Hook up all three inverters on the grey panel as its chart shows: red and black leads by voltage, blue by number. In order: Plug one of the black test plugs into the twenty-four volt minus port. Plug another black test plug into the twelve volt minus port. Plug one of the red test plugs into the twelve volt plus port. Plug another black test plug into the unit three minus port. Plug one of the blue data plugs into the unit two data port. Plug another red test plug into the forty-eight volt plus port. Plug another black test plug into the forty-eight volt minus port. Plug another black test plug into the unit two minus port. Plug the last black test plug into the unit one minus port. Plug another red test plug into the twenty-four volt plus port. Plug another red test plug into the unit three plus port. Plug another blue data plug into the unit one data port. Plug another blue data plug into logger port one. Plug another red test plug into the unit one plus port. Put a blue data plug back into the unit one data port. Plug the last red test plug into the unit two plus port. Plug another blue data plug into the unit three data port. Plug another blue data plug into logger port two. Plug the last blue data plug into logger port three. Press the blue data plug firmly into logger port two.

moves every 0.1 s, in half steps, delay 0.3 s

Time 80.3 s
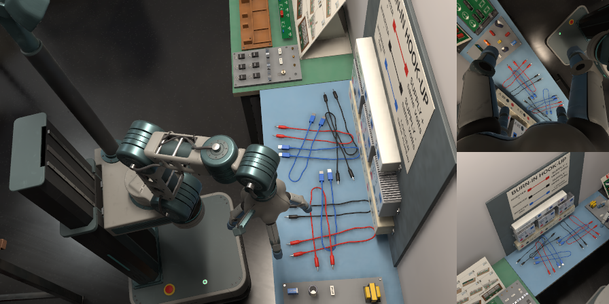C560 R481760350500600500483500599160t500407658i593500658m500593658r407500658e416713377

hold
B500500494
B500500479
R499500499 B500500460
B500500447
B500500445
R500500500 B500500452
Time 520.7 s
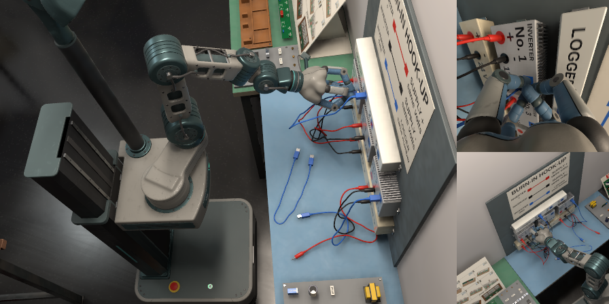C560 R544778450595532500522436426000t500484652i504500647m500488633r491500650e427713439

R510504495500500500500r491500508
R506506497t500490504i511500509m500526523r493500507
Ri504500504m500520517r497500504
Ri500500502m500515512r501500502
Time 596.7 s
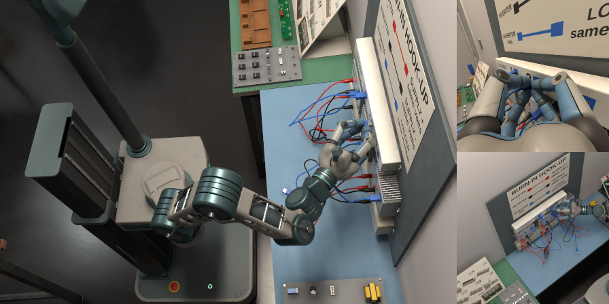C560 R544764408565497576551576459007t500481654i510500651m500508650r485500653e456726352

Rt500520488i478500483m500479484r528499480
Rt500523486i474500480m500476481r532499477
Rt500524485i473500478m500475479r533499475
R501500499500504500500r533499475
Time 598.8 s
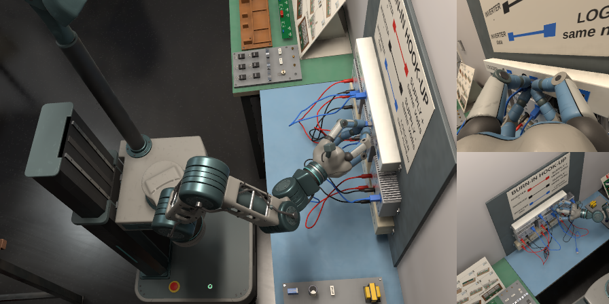C560 R544764407577498564543576451006t500482654i510500651m500507650r485500653e449721357

hold
hold
R503500497
R504500498
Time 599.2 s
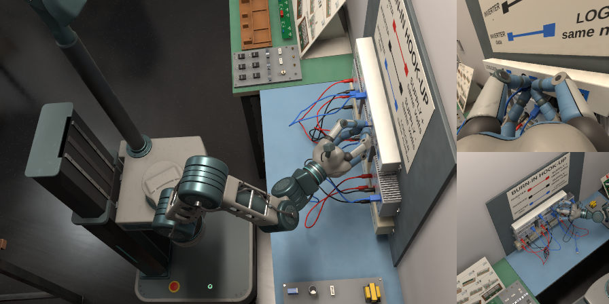C560 R544764407577499564542576450006t500482654i510500651m500507650r485500653e449721357

R506500500
R506500500
R508500500
R510500498
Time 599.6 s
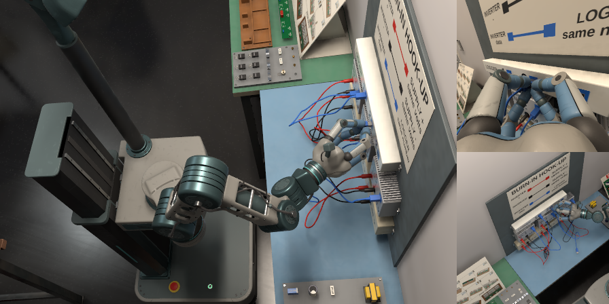C560 R544764407577499564542576450006t500482654i510500651m500507650r485500653e449721357

R511500497
R511500497
hold
hold
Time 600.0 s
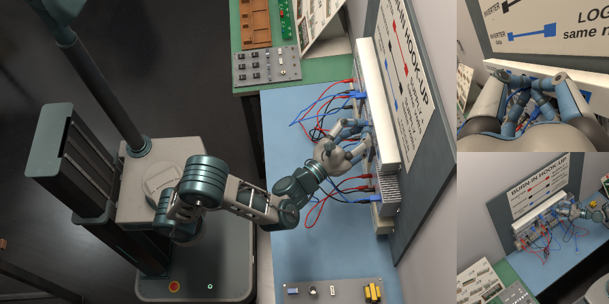C560 R545764407577499564542576450006t500482654i510500651m500507650r485500653e450721357

hold
R510500498
hold
R513500498
R515502498
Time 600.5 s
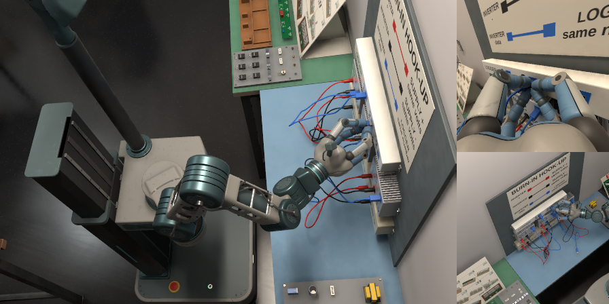C560 R545764407577499564542576451006t500482654i510500651m500507650r485500653e450721357

R515502498
R515500498
R515500498
hold
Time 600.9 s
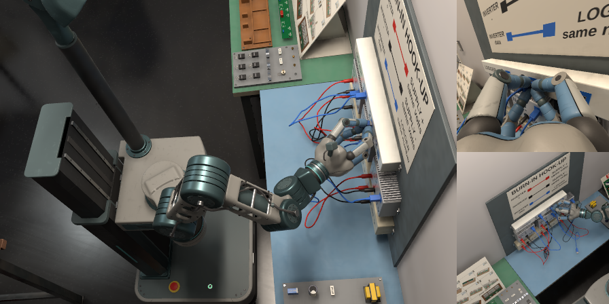C560 R546764407577499564542576451006t500482654i510500651m500507650r485500653e451721357

hold
hold
R517500499
R520500499
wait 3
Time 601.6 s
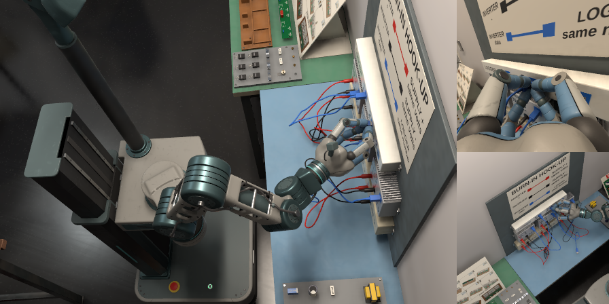C560 R546764407577499564542576451006t500482654i510500651m500507650r485500653e451721357

hold
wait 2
R510502498500506500500t500521488i476500482m500478483r531500478
R504502498500510500500t500509496i492500495m500494496r514500492
R500500500499514501500t500494502i513500505m500515506r493500502
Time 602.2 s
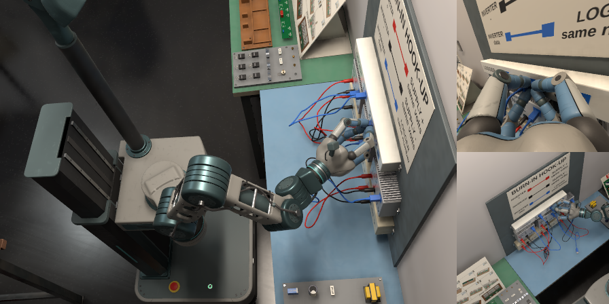C560 R546764407577499564542576451006t500482654i509500650m500507650r485500653e451721357

R497500500499520501500t500488503i521500506m500523507r485500504
R494500500499524501500t500487503i520500506r483500504
R493502499499528501500t500492502i519500506m500519506r486500503
R488504489499524501500t500499501i517500506m500516505r490500502e447480525
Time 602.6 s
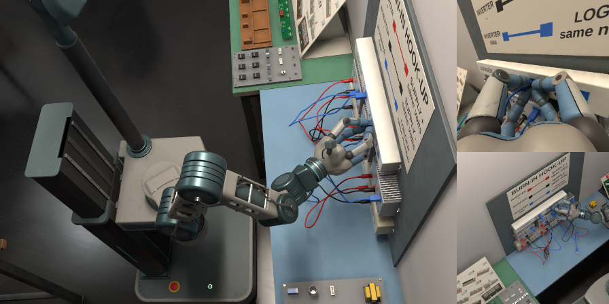C560 R546764407582499557537576447018t500476656i514500652m500514652r480500655e447718361

R476502481499518501500t500501500i510500505m500509504r497500501e445488510
R472498474t500505498i497500500m500496499r508500498e452492494
R468496476499504501500t500509496i483500494m500482494r519500494e454496485
R456492465492500503500t500516493i473500487m500472487r528500488e430494476
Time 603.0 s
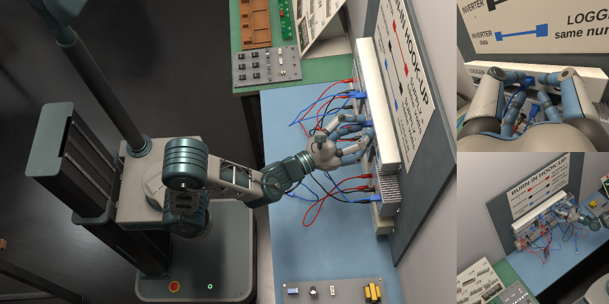C560 R543764405591500543528576441043t500470658i531500658m500532658r466500658e437714365

R436484455479498505500t500501500i497500499m500498499r502500499e394494471
R416478456455494511500t500494504i511500505m500511505r490500505e353492474
R403474463436488517500m500516507r485500507e331496484
R401472472422480521500i510500504
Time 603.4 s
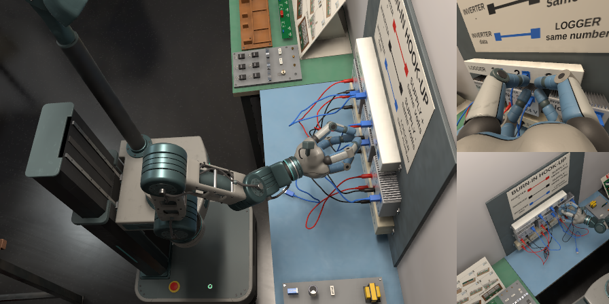C560 R533763398591505541526572436011t500482653i512500650m500512650r487500651e422713361

R406478479415472522500
R418488492415460520500
R429500503419452518500
R441512514424442518500
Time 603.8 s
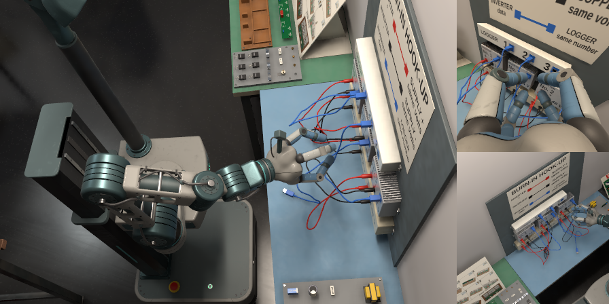C560 R513758391583538541529534410035t500473658i527500657m500527657r473500657e391714359

R449522521430434517500
R452528523438428517500
R450530525444424517500
R452536526451418515500
